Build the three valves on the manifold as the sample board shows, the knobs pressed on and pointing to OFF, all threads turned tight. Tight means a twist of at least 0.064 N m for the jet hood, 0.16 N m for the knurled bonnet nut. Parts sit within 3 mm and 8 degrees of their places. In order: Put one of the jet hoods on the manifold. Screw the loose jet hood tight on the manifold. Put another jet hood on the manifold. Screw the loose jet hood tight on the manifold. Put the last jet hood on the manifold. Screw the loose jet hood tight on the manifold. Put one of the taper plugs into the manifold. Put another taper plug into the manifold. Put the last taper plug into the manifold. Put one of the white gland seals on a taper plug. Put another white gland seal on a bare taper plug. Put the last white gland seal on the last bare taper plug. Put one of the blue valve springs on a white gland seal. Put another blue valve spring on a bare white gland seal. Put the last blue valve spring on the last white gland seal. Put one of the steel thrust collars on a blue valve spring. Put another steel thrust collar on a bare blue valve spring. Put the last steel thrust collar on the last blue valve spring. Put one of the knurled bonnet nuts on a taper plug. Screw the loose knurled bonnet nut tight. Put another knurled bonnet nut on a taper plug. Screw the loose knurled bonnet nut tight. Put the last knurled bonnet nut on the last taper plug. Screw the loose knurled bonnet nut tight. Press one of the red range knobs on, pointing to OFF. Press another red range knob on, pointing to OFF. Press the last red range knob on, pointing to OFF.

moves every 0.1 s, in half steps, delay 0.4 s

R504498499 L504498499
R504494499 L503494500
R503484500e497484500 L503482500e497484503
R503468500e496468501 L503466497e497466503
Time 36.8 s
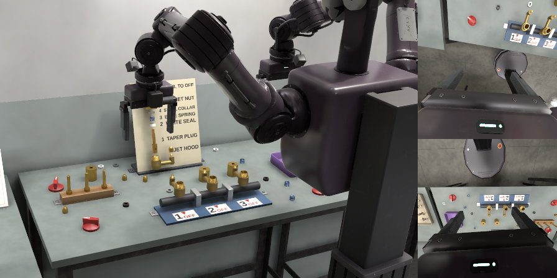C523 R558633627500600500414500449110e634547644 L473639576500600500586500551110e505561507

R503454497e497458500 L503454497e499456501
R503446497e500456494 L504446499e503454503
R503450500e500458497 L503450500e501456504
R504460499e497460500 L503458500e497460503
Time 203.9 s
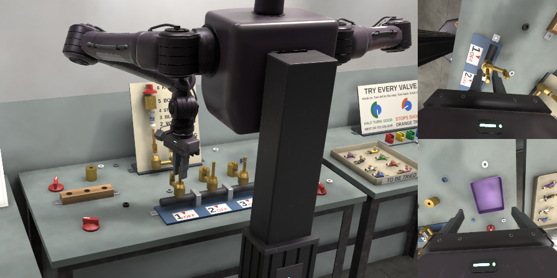C523 R591682712500600500594500534110e647588671 L493693628500600500427500569022e427594613

L500500497500406500500
L500500497500406500500e499504499
L500500497500406500500e501490507
L500498497500408500500
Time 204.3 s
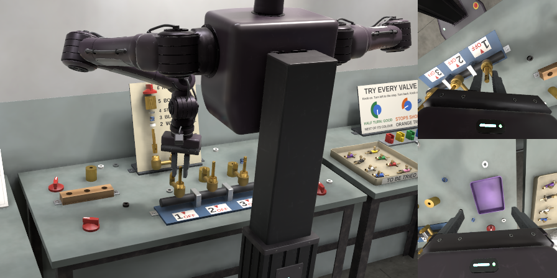C523 R591682712500600500594500534110e647588671 L493693628500600500400500505022e426598611

L499498496500408500500
L497496497500410500514e497504494
L496482498500430500500e496476504
L494466500500450497500e493462498
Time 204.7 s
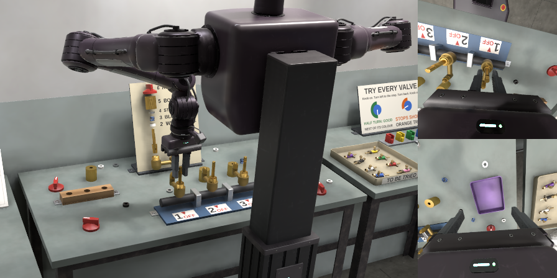C523 R591682712500600500594500534110e647588671 L493693628500600500421500439022e426599611

L483454505500460497500e485456484
L466448510499462499500e477444472
L446454521499464499500e472446455
L431468529500464497500e469464438
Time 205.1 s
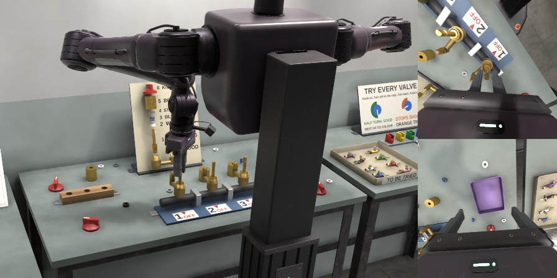C523 R591682712500600500594500534110e647588671 L492689628501600500472500404022e425595610

L424484536500462497500
L424496539500462497500
L425506543500464497500
L428514546501464499500
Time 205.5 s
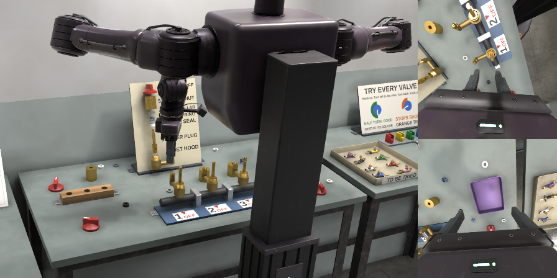C523 R591682712500600500594500534110e647588671 L484681632502600500497500400036e421587604

L429518547501462499500
L432522548501462499500
L435524550501462499500
L438526553501462499500e505506520
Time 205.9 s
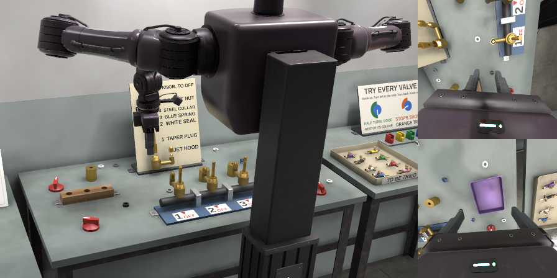C523 R591682712500600500594500534110e647588671 L467681641504600501525500403036e417585592

L442530555503464497500
L442530558504464499500
L446532556503462500500
L449534559503462500500
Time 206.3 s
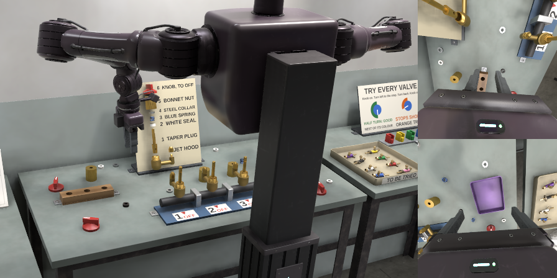C523 R591682712500600500594500534110e647588671 L450687654506600503556499417036e417587592

L451536562501462499500
L453538561501462499500
L456538561504464499500e530526555
L459540561506464500500
